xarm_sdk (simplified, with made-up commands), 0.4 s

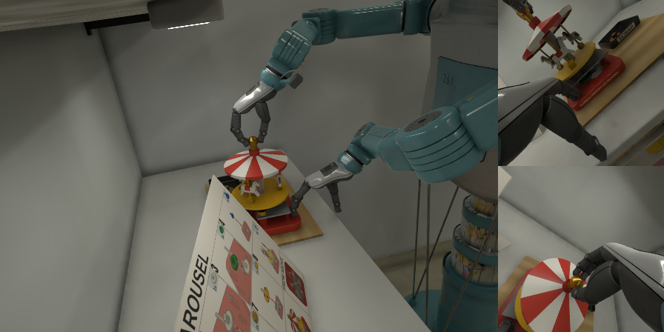R 584 -80 1039, 1 1 -100, 99 -13 1, 19, tips 9 30 124, 25 64 125, 7 65 125. L 447 -40 837, 17 1 -98, -98 -6 -17, 96, tips 15 12 123, 24 -106 124, 6 -107 125. Base. Camera 624 678 1338, -3 -90 -44, -99 9 -13
right.set_servo_cartesian([583.5, -79.6, 1039.0, 179.2, -0.4, 82.4])
right.set_gripper_position(168)
right.move_thumb(8.9, 30.2, 123.9)
right.move_index(24.8, 63.6, 124.8)
right.move_middle(6.6, 64.6, 125.2)
left.set_servo_cartesian([447.2, -39.8, 836.6, -170.0, 0.1, -86.5])
left.set_gripper_position(850)
left.move_thumb(15.1, 12.3, 123.0)
left.move_index(23.7, -106.0, 124.1)
left.move_middle(6.3, -106.5, 125.4)
base.move(0.0, 0.0, 0.0)

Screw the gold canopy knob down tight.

right.set_servo_cartesian([583.5, -79.4, 1038.7, 179.3, -0.4, 82.0])
right.set_gripper_position(348)
right.move_thumb(13.4, 16.5, 123.9)
right.move_index(24.3, 76.3, 124.9)
right.move_middle(6.6, 76.0, 125.2)
left.set_servo_cartesian([447.3, -39.7, 836.5, -170.0, 0.1, -86.5])
left.set_gripper_position(848)
left.move_thumb(15.2, 11.6, 123.4)
left.move_index(23.7, -106.2, 124.5)
left.move_middle(6.3, -105.8, 124.9)
base.move(0.0, 0.1, 0.0)
